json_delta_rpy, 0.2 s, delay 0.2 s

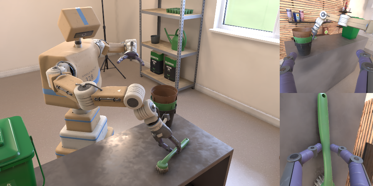R 621 -468 30, 52 9 -85, 78 -46 43, 14, tips 0 -16 146, 0 15 146. L 335 44 225, 17 -98 -12, -98 -18 11, 126, tips 0 75 146, 0 -74 147. Camera 603 -1203 667, -15 88 -45, 99 17 -1

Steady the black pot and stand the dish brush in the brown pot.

{"right": {"position": {"x": -17.8, "y": -4.7, "z": 0.4}, "rotation": {"roll": -0.3, "pitch": -0.1, "yaw": 5.3}, "grip": 0.00}}
